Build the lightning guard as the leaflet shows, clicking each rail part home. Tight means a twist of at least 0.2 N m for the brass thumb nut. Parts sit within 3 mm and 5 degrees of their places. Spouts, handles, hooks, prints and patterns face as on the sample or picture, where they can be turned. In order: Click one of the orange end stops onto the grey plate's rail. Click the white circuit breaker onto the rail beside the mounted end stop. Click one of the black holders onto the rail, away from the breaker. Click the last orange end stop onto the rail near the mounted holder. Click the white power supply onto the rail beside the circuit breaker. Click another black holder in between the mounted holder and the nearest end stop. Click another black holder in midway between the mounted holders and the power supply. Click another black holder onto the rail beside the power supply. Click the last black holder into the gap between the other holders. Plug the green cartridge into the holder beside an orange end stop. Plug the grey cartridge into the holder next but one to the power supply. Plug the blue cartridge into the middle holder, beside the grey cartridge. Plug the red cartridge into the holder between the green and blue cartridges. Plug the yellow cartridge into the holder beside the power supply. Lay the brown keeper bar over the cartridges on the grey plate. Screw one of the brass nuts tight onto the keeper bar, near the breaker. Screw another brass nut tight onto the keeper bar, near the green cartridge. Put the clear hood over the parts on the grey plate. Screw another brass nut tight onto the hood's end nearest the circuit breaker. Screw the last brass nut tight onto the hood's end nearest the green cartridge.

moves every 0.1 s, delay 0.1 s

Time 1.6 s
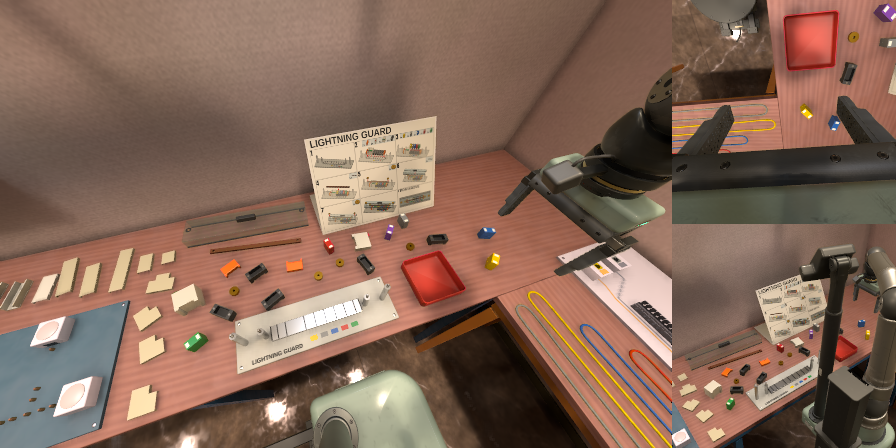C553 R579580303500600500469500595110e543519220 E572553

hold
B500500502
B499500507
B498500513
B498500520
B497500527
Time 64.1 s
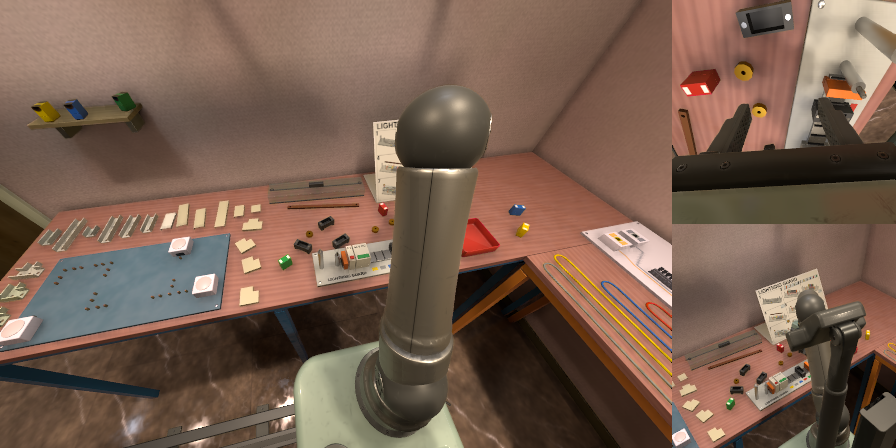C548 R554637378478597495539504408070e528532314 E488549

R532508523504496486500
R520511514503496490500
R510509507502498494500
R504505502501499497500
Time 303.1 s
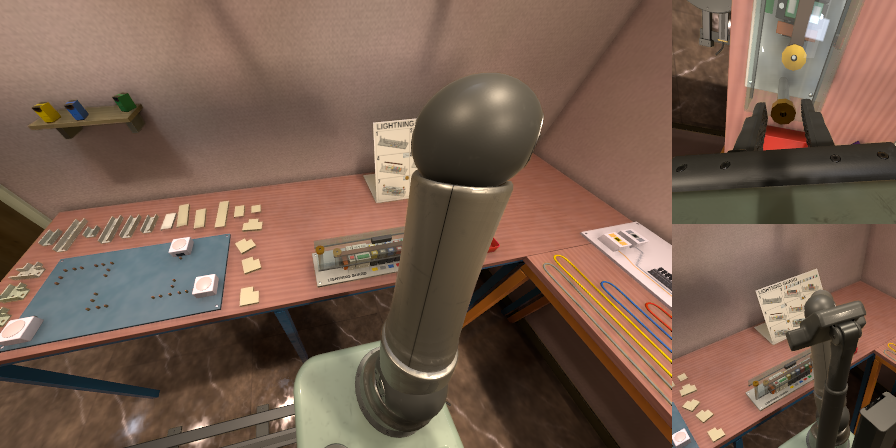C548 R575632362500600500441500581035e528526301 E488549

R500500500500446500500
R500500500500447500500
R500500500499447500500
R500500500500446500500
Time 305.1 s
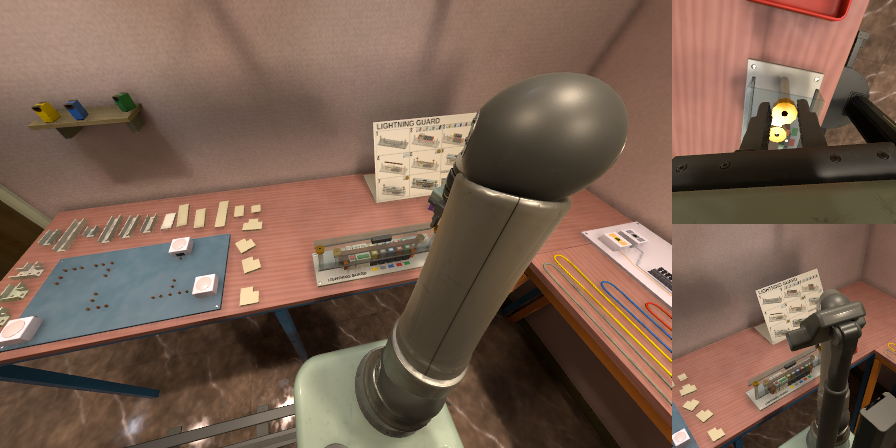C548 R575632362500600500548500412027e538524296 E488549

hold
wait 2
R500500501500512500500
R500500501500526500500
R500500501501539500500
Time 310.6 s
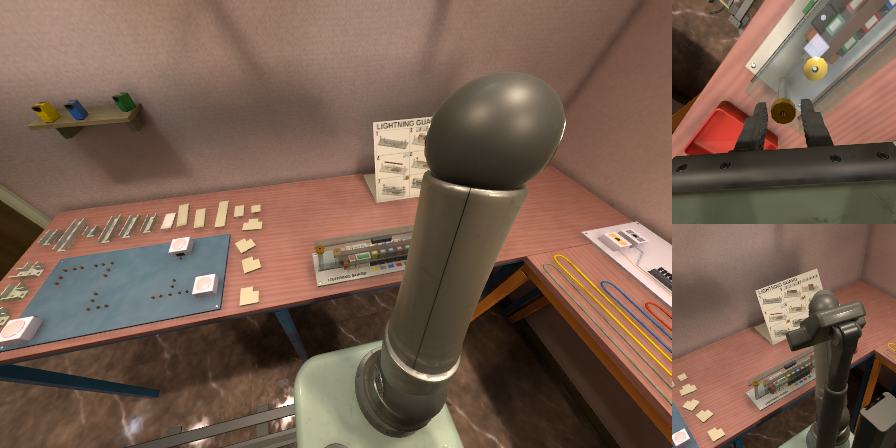C548 R575632362500600500409500542034e532525299 E488549

R500500500500447500500e503499499
R500500500500447500500
R500500500500446500500
R501500500500446500500
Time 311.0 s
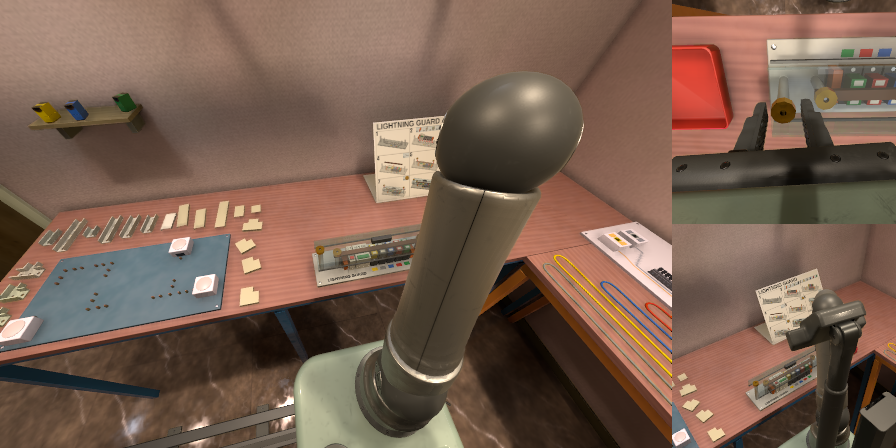C548 R575632362500600500407500462034e534525298 E488549

R500499500500446500500
R500500500500446500500
R500500500500447500500
R500500500500447500500
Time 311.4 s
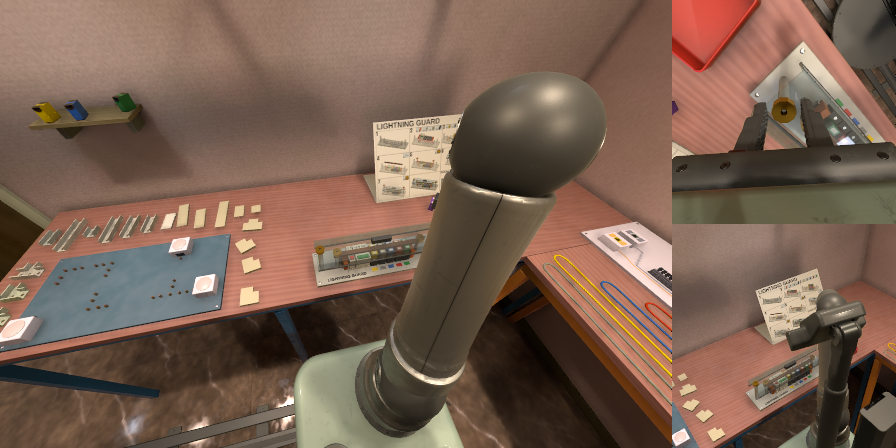C548 R575632362500600500464500407034e536524297 E488549

R500500500500448500500
R500500500500459500500
R500500500500473500500
R500500500500486500500
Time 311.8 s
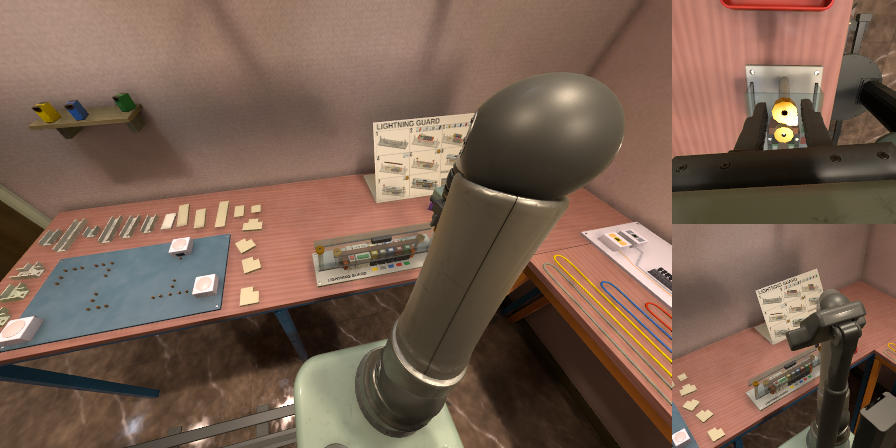C548 R575632362500600500536500407034e538524296 E488549

hold
hold
R500500500500500500466
hold
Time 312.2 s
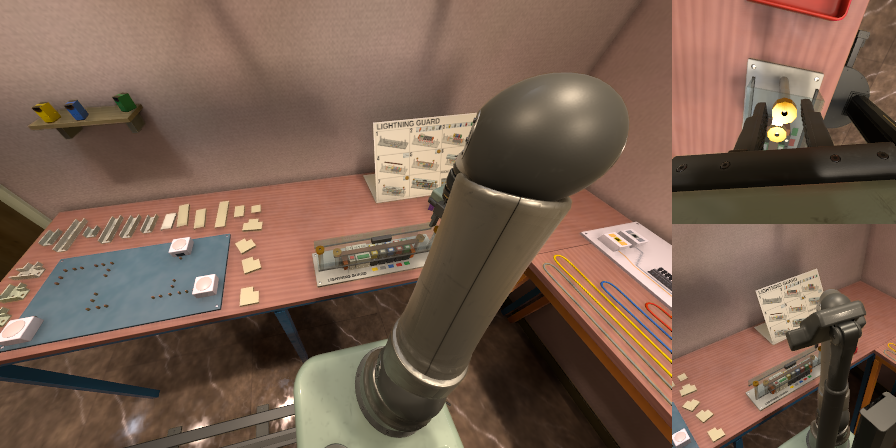C548 R575632362500600500548500412034e539524296 E488549

hold
hold
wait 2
R500500501500512500500
R500500501500525500500
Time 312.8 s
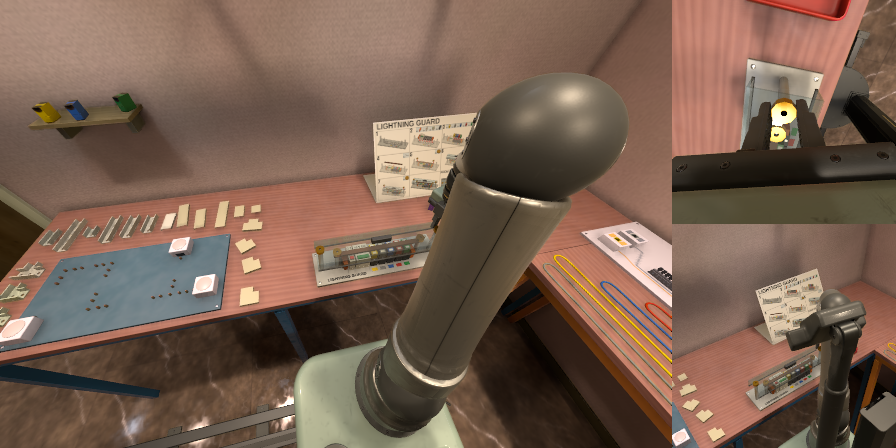C548 R575632362500600500548500412025e539524296 E488549

R500500501500539500500
R500500501500549500500
R500500501500553500500
R500500501500554499500
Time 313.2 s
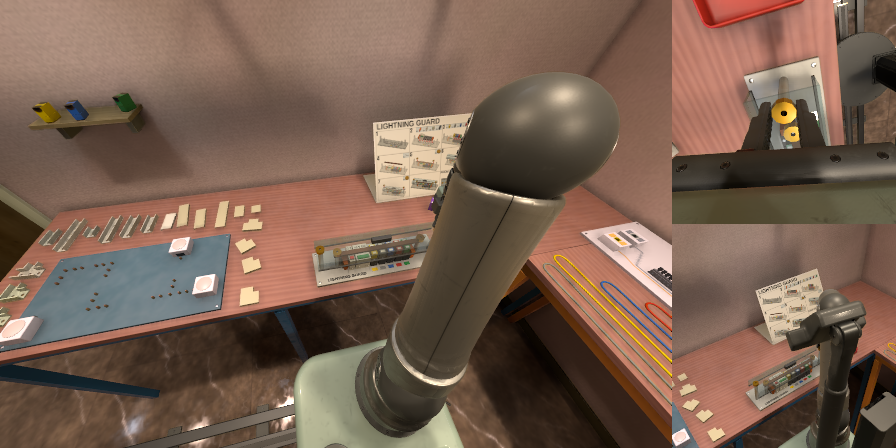C548 R575632362500600500495500400025e538524297 E488549

R500500500500555499500
R500500500501555500500
R500500500501554500500e491501503
R500500500500554500500
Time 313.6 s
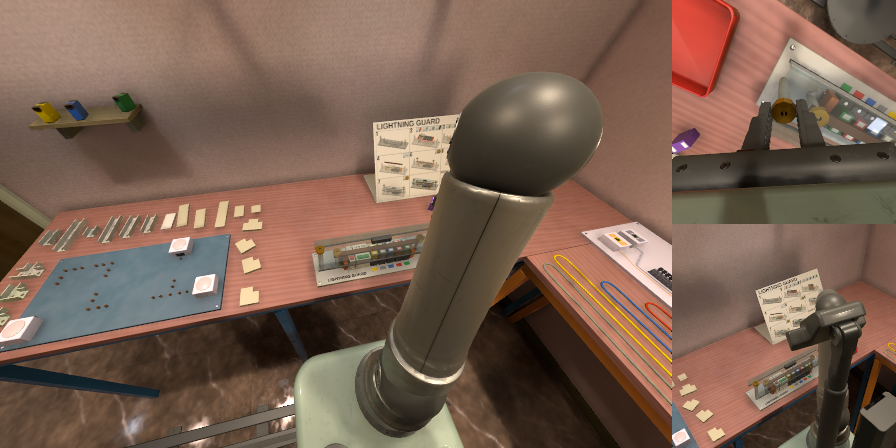C548 R575632362500600500423500436025e536524297 E488549

R499500500500554500500
R500500500500554500500
R499500500500554500500
R499500500500554500500
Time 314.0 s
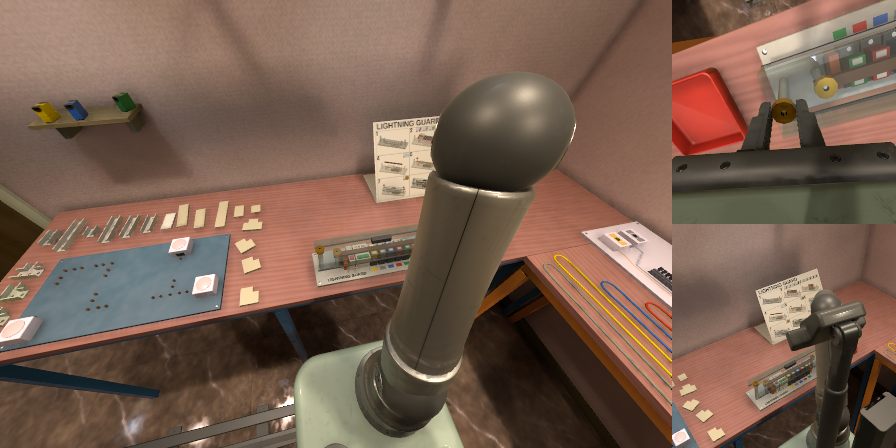C548 R575632362500600500401500512025e532525299 E488549

R499500500500554500500
R499500500500554500500
R499500500500553500500
R499500500500553500500
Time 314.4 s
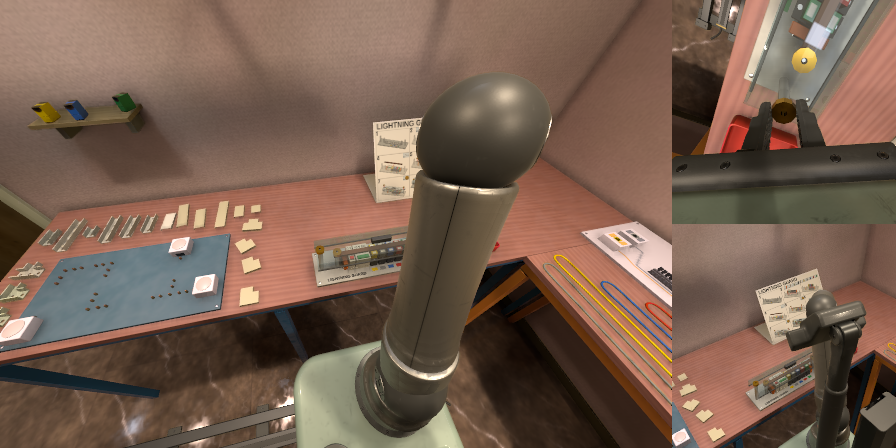C548 R575632362500600500433500575025e529525301 E488549

R499500500500554500500e486504509
R499500500500554500500
R499499501500554500500
R499499500500554500500
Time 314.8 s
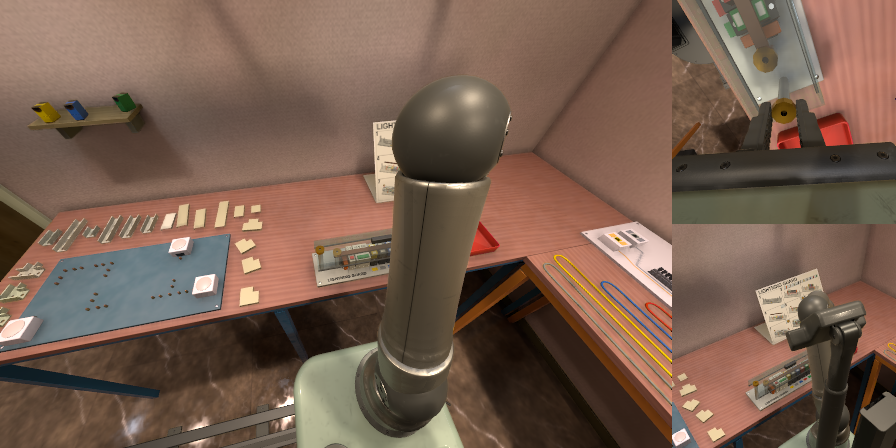C548 R575632362500600500509500600025e524527304 E488549

R499499501500554500500
R499499501500554500500
R499499501500554500500
R499499501500552500500
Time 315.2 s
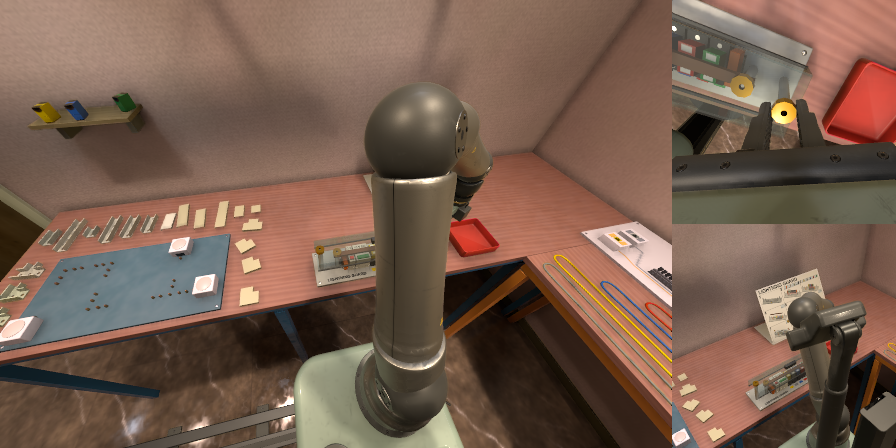C548 R575632362500600500585500553025e517530308 E488549

R499499501500545500500
R499499501500537500500
R499499501500526500500e487509510
R499499501500517500510
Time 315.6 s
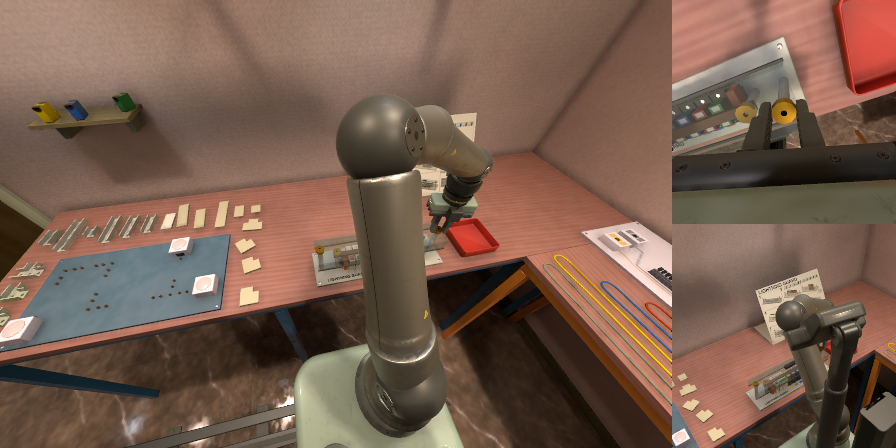C548 R575632362500600500599500487025e510534314 E488549

R499499501500508500500
hold
R501500499500500500500
hold
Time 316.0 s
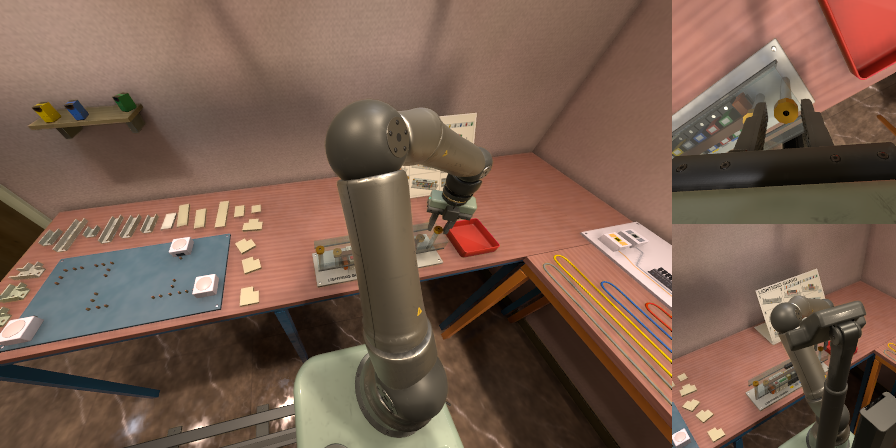C548 R575632362500600500596500472035e507536316 E488549

hold
hold
R500501500500477500500
R500501500500455500500
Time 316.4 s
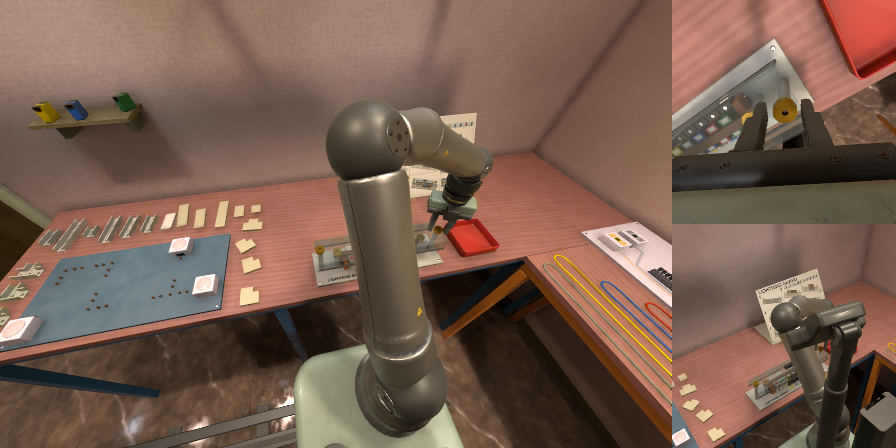C548 R575632362500600500597500476035e507536315 E488549

R501500500500447500500
R500499500500446500500
R500499500500447500500
R500500500500447500500
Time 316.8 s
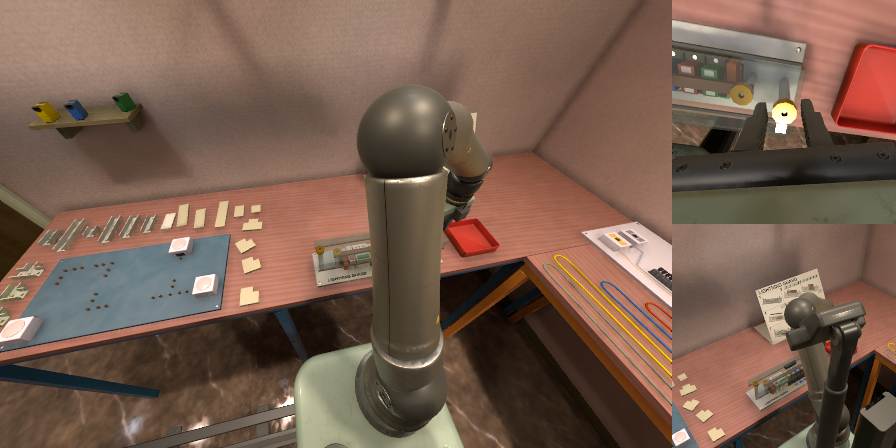C548 R575632362500600500585500553035e516530309 E488549

R500500500500446500500
R500500500500446500500
R500500500500447500500
R500500501500447500500
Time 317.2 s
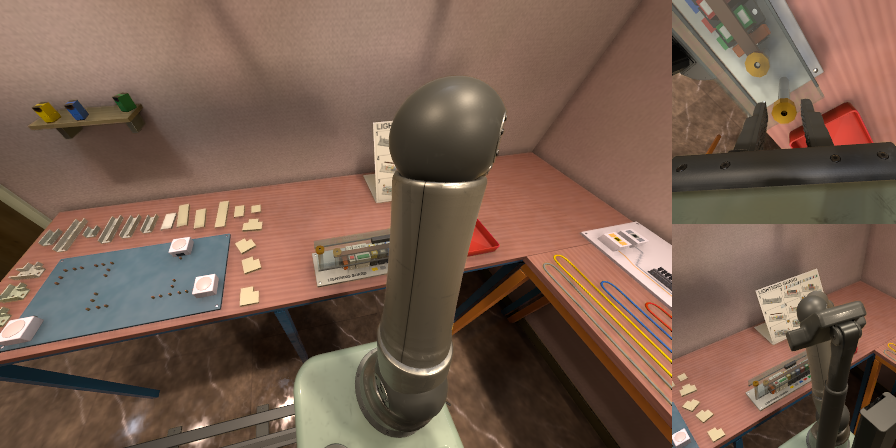C548 R575632362500600500519500598035e524527304 E488549

R500500500500446500500
R500500500499446500500
R500500500499447500500
R500500500500447500500
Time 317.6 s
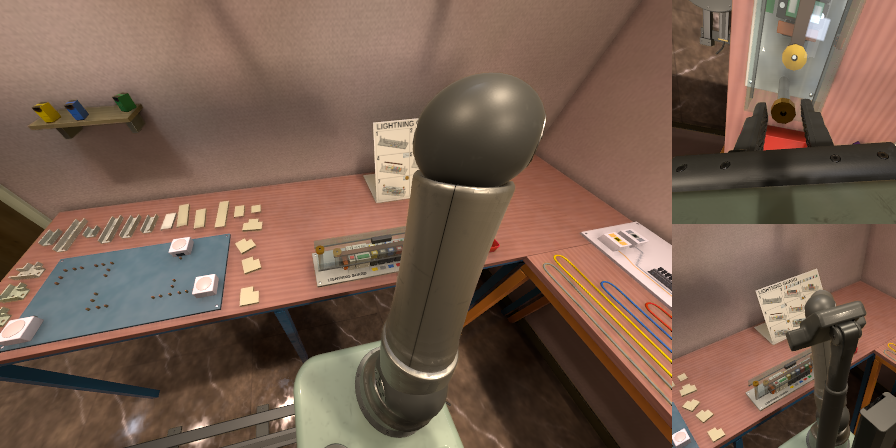C548 R575632362501600500441500581035e529526301 E488549

R500499499500446500500
R500500500500446500500
R500500501500446500500
R500500500499446500500
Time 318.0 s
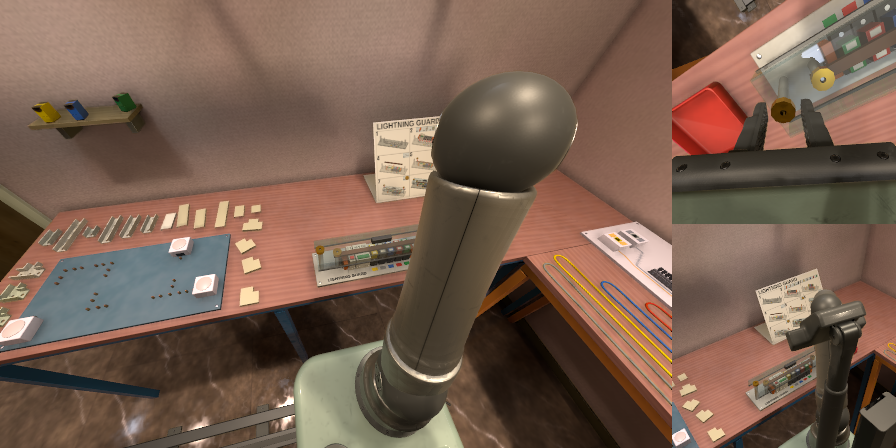C548 R575632362500600500401500512035e533525299 E488549

R500500500499447500500
R500500500500447500500
R500500500500446500500
R500500500500446500500e502500499
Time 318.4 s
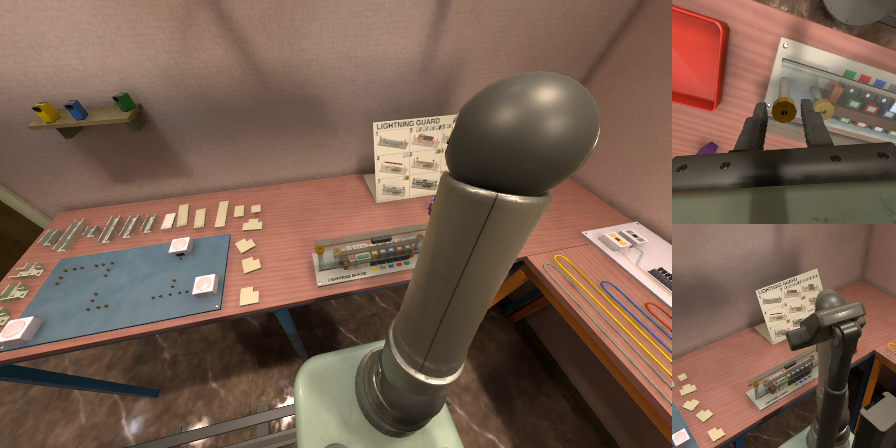C548 R575632362501600500423500436035e535524297 E488549

R500500500500446500500
R499500500500446500500
R500500500500447500500
R500500500500449500500
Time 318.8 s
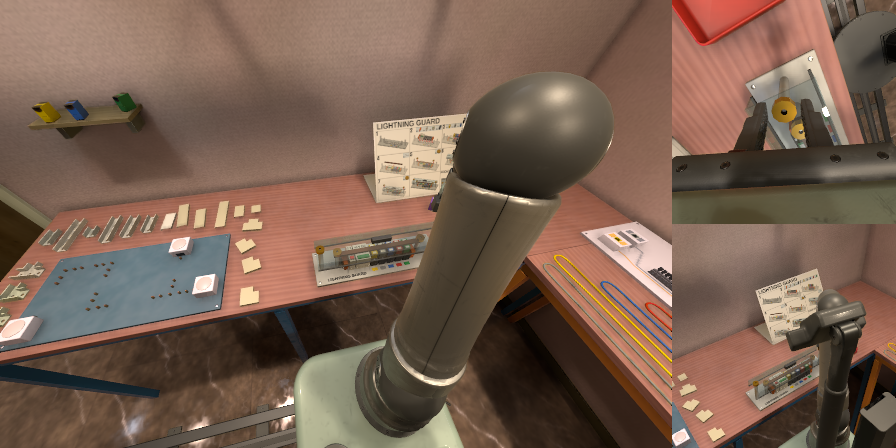C548 R575632362500600500494500400035e537524296 E488549

R500500500500459500500
R500500500500472500500
R500500500500486500500
hold
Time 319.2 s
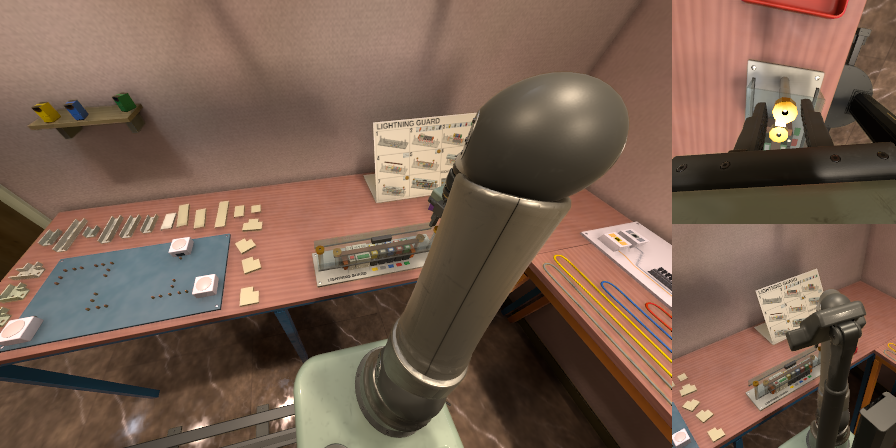C548 R575632362500600500547500412035e538524296 E488549

hold
R500500500500500500465
hold
hold
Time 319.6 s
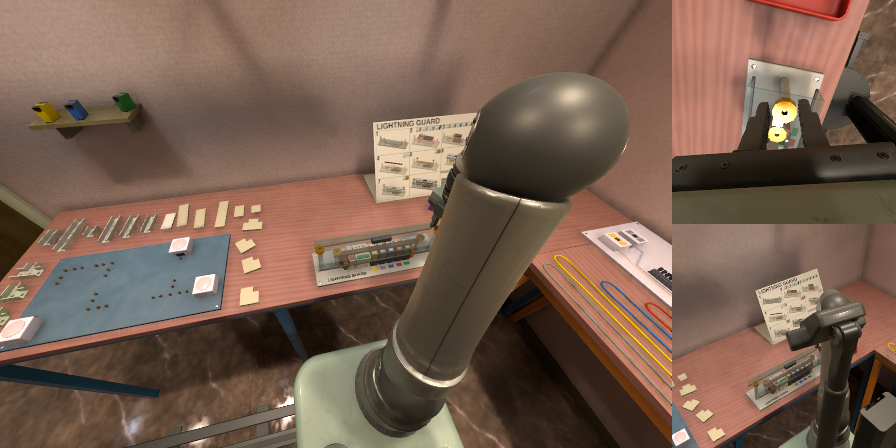C548 R575632362500600500548500412025e538524296 E488549

hold
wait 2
R500500501500512500500
R500500501500525500500
R500500501500537500500
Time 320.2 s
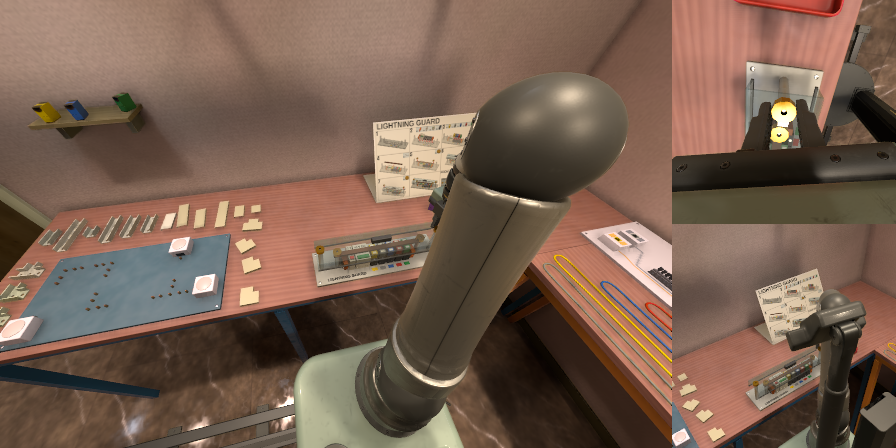C548 R575632362500600500542500409025e538524296 E488549

R500500501500547500500
R500500501500552500500
R500500501500552500500
R500500500500552500500
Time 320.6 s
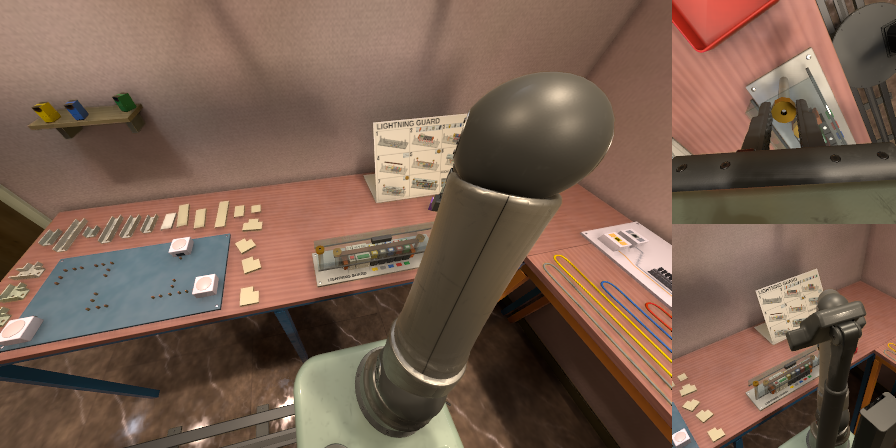C548 R575632362500600500477500403025e537524297 E488549

R500500500500552500500
R500500500500551500500
R500500500500551500500
R500500500500552500500e491501504
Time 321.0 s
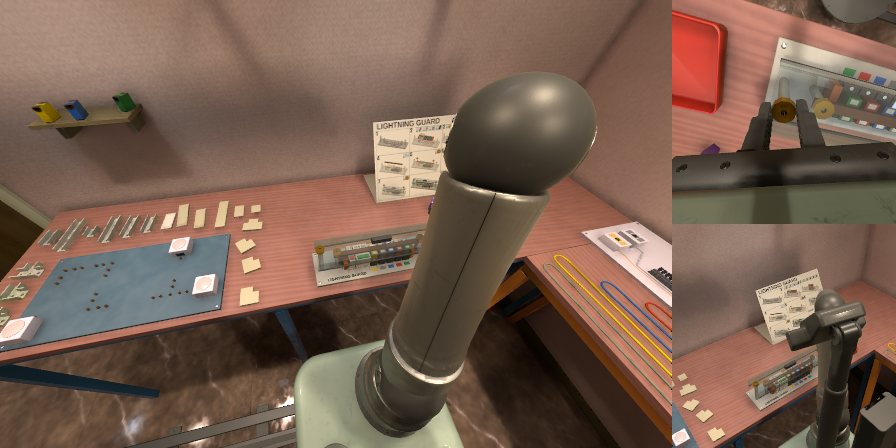C548 R575632362500600500415500447025e535525298 E488549

R500500500500552500500
R499500500500551499500
R499500500500551499500
R499500500500551500500
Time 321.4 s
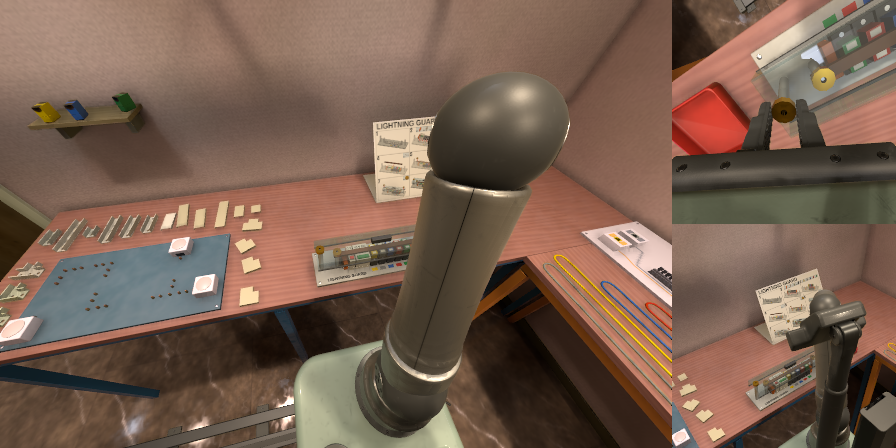C548 R575632362500600500405500532025e532525299 E488549

R499500500500551500500
R499500500500552500500
R499500500500552500500
R499500500500551500500
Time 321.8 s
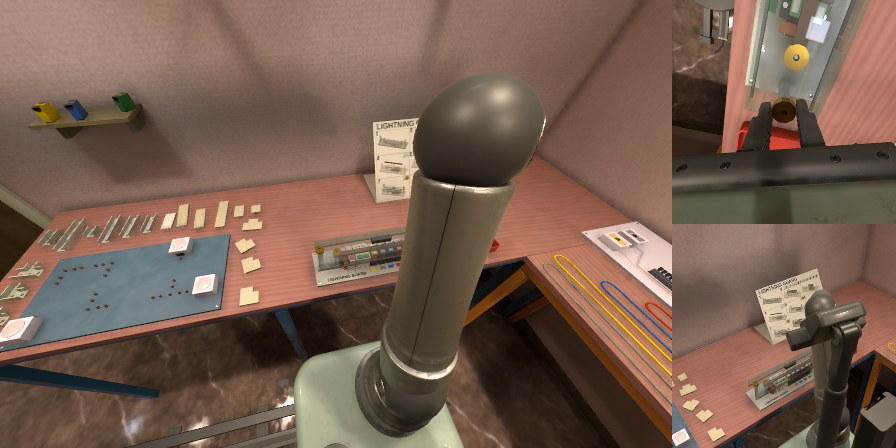C548 R575632362500600500456500590025e529526301 E488549

R499500500500551500500e487503507
R499499500500551500500
R499499501500551500500
R499499501500552500500
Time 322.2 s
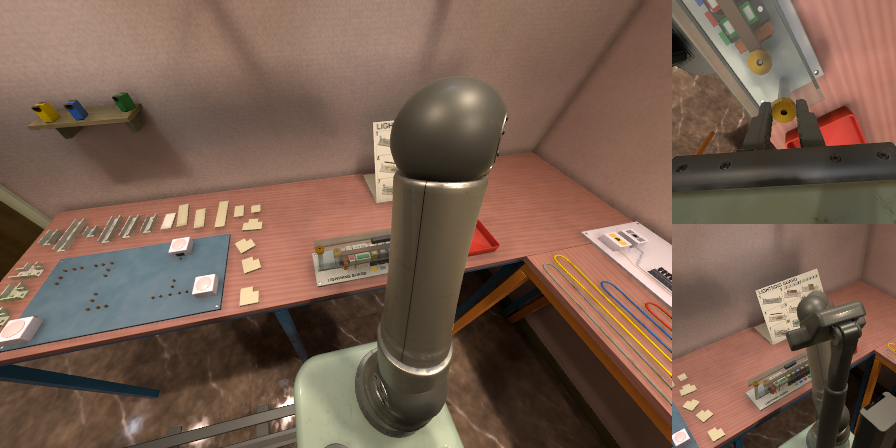C548 R575632362500600500531500595025e524527304 E488549

R499499501500550500500
R499499501500543500500
R499499501500537500500
R500499500500534500500
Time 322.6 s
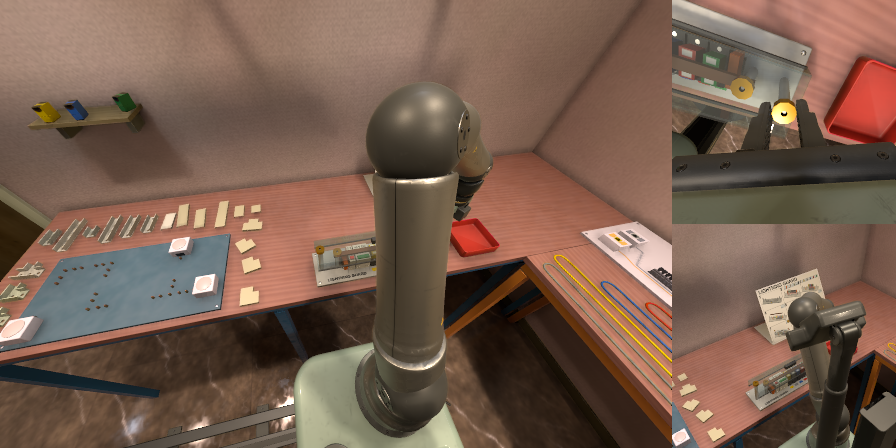C548 R575632362500600500585500553025e518529307 E488549

R500500499500530500500
R500500499500518500500
R500500499500507500500
hold
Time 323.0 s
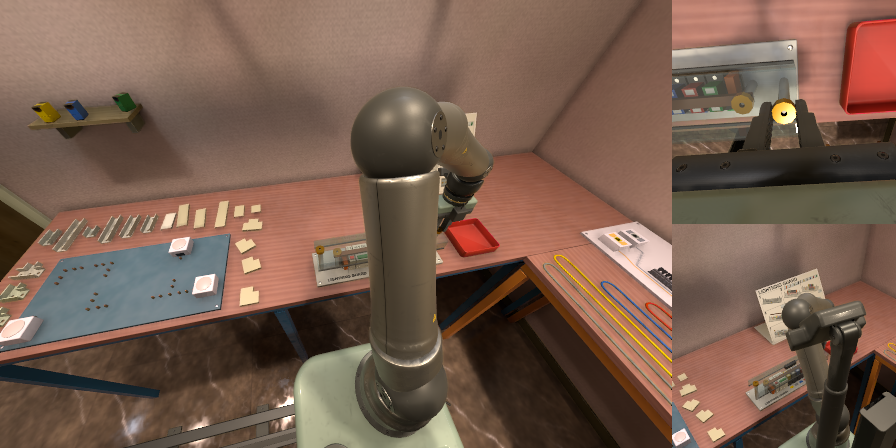C548 R575632362500600500598500522023e515531310 E488549

hold
R500500500500501500512
hold
hold
hold
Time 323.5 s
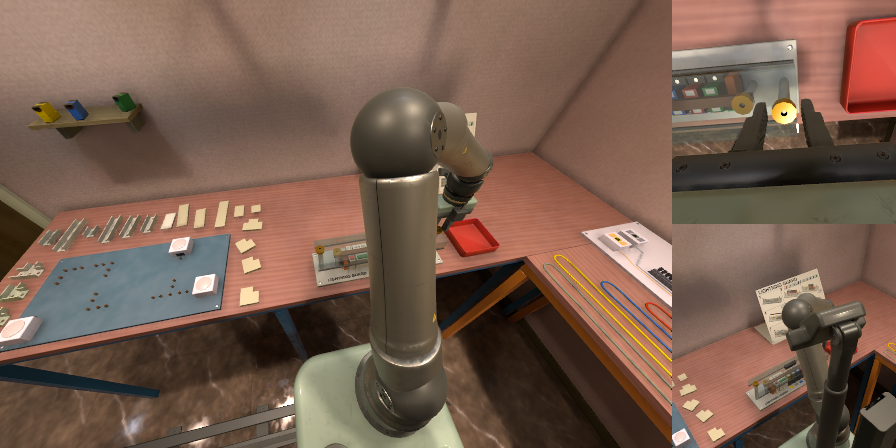C548 R575632362500600500598500521035e514531310 E488549

R500496500
R500489500
R499479503
R498471509
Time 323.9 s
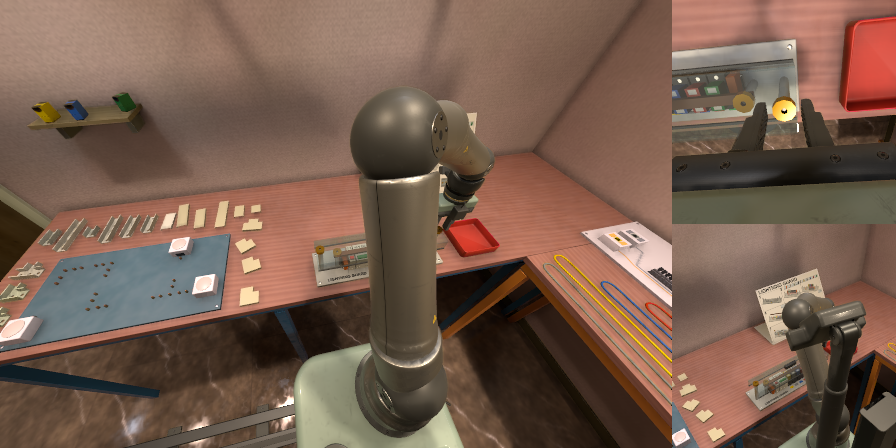C548 R575630362500600500598500520035e514530309 E488549

R496467515e495500498
R496466519e494502502
R496470518499500500540e497502503
R497478512499501500540
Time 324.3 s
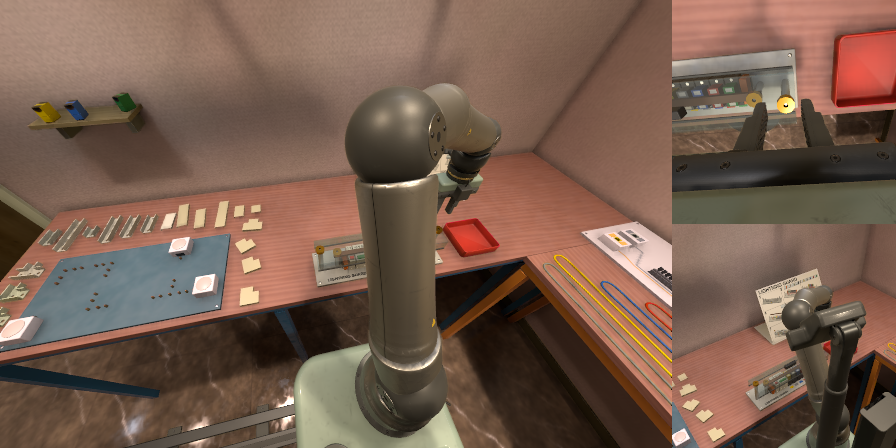C548 R574616368500600500598500520035e513530307 E488549

R498488508500500500540
R499496504501500500519
R500500500500500500500
hold
